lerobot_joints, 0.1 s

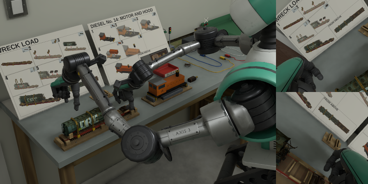R joints 84 26 -89 94 39 -89 94, 571 -61 43, 0 -1 -100, 91 -41 1, 25, tips 16 19 106, 16 74 108, 6 44 74, -10 40 66, -21 39 59. L joints 68 25 -36 77 47 -81 4, 664 147 155, -1 0 -100, -91 41 1, 33, tips 15 -13 124, 15 -79 125, 6 -43 74, -10 -40 66, -22 -40 59. Torso joints 219. Base. Camera -11 977 786, 39 -78 -50, -90 -43 -2
{"right_j1.pos": 84.3, "right_j2.pos": 26.0, "right_j3.pos": -88.5, "right_j4.pos": 94.0, "right_j5.pos": 39.1, "right_j6.pos": -89.0, "right_j7.pos": 94.3, "right_grip.pos": 26, "right_thumb_x.pos": 16.3, "right_thumb_y.pos": 19.3, "right_thumb_z.pos": 106.3, "right_index_x.pos": 16.3, "right_index_y.pos": 74.2, "right_index_z.pos": 107.7, "right_middle_x.pos": 6.1, "right_middle_y.pos": 43.9, "right_middle_z.pos": 73.7, "right_ring_x.pos": -9.9, "right_ring_y.pos": 40.4, "right_ring_z.pos": 65.5, "right_little_x.pos": -21.0, "right_little_y.pos": 39.3, "right_little_z.pos": 59.4, "left_j1.pos": 68.4, "left_j2.pos": 24.8, "left_j3.pos": -36.0, "left_j4.pos": 77.4, "left_j5.pos": 46.8, "left_j6.pos": -80.7, "left_j7.pos": 4.3, "left_grip.pos": 34, "left_thumb_x.pos": 14.8, "left_thumb_y.pos": -13.3, "left_thumb_z.pos": 124.4, "left_index_x.pos": 14.7, "left_index_y.pos": -79.1, "left_index_z.pos": 125.2, "left_middle_x.pos": 6.5, "left_middle_y.pos": -43.1, "left_middle_z.pos": 74.2, "left_ring_x.pos": -9.9, "left_ring_y.pos": -40.0, "left_ring_z.pos": 65.6, "left_little_x.pos": -21.8, "left_little_y.pos": -39.6, "left_little_z.pos": 59.1, "t1.pos": 219.0, "forward.pos": 0.0, "left.pos": 0.0, "turn_left.pos": 0.0}

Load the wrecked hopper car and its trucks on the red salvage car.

{"right_j1.pos": 86.7, "right_j2.pos": 33.3, "right_j3.pos": -87.8, "right_j4.pos": 100.5, "right_j5.pos": 41.6, "right_j6.pos": -87.6, "right_j7.pos": 90.2, "right_grip.pos": 26, "right_thumb_x.pos": 16.7, "right_thumb_y.pos": 18.9, "right_thumb_z.pos": 106.2, "right_index_x.pos": 15.9, "right_index_y.pos": 75.0, "right_index_z.pos": 107.6, "right_middle_x.pos": 6.1, "right_middle_y.pos": 43.9, "right_middle_z.pos": 73.8, "right_ring_x.pos": -10.0, "right_ring_y.pos": 40.2, "right_ring_z.pos": 65.2, "right_little_x.pos": -21.4, "right_little_y.pos": 39.3, "right_little_z.pos": 58.7, "left_j1.pos": 68.4, "left_j2.pos": 24.7, "left_j3.pos": -36.0, "left_j4.pos": 77.5, "left_j5.pos": 46.7, "left_j6.pos": -80.8, "left_j7.pos": 4.4, "left_grip.pos": 34, "left_thumb_x.pos": 14.9, "left_thumb_y.pos": -13.2, "left_thumb_z.pos": 124.4, "left_index_x.pos": 14.7, "left_index_y.pos": -78.7, "left_index_z.pos": 125.2, "left_middle_x.pos": 6.5, "left_middle_y.pos": -43.1, "left_middle_z.pos": 73.8, "left_ring_x.pos": -9.9, "left_ring_y.pos": -40.0, "left_ring_z.pos": 65.1, "left_little_x.pos": -21.6, "left_little_y.pos": -39.6, "left_little_z.pos": 59.2, "t1.pos": 219.1, "forward.pos": 0.0, "left.pos": 0.0, "turn_left.pos": 0.0}
